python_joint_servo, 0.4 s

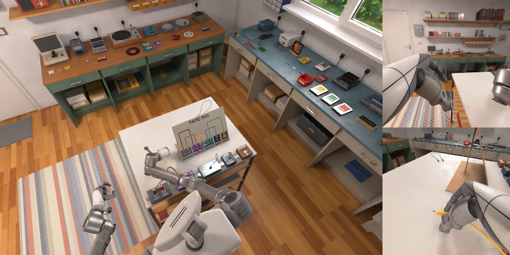R joints 44 0 -34 56 -19 -94 138, 766 -125 35, 50 1 -87, 0 -100 -1, 0, tips 18 39 121, 19 62 122, 7 48 68, -11 45 61. L joints 4 56 -16 137 23 -45 76, 562 253 252, 38 -59 -71, -92 -15 -37, 14, tips 16 -29 122, 17 -73 124, 7 -47 80, -11 -44 71. Torso joints 801. Base. Camera -66 70 1408, 53 -29 -79, -50 -87 -2
right.servo_j([0.770, 0.004, -0.601, 0.982, -0.339, -1.649, 2.413])
right.gripper.move(0.000)
right.move_thumb(0.018, 0.039, 0.121)
right.move_index(0.019, 0.062, 0.122)
right.move_middle(0.007, 0.048, 0.068)
right.move_ring(-0.011, 0.045, 0.061)
left.servo_j([0.063, 0.979, -0.277, 2.399, 0.405, -0.781, 1.321])
left.gripper.move(0.014)
left.move_thumb(0.016, -0.029, 0.122)
left.move_index(0.017, -0.073, 0.124)
left.move_middle(0.007, -0.047, 0.080)
left.move_ring(-0.011, -0.044, 0.071)
torso.move(0.801)
base.move(0.000, 0.000, 0.000)

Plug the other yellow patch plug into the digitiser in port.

right.servo_j([0.774, 0.006, -0.596, 0.998, -0.341, -1.665, 2.402])
right.move_thumb(0.018, 0.044, 0.120)
right.move_index(0.019, 0.057, 0.120)
right.move_ring(-0.011, 0.046, 0.060)
left.move_index(0.017, -0.072, 0.124)
left.move_middle(0.007, -0.047, 0.079)
